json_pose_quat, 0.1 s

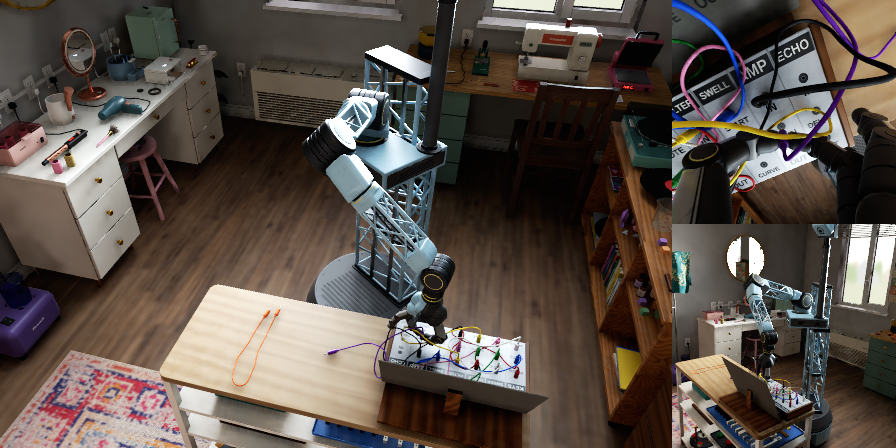R 340 625 84, 5 -4 -100, 17 -98 5, 5, tips 0 -16 157, 30 95 176, 0 12 160, -30 95 176. Base. Camera 1189 1318 1410, -46 -62 -63, -80 60 0
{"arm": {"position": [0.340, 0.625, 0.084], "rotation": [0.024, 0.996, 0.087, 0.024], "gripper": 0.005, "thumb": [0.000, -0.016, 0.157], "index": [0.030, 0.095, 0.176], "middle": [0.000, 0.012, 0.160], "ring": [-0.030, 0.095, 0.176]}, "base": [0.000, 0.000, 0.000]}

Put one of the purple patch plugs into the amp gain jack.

{"arm": {"position": [0.340, 0.625, 0.085], "rotation": [0.025, 0.996, 0.087, 0.024], "gripper": 0.000, "thumb": [0.000, 0.002, 0.145], "middle": [0.000, -0.019, 0.138], "ring": [-0.030, 0.095, 0.175]}}
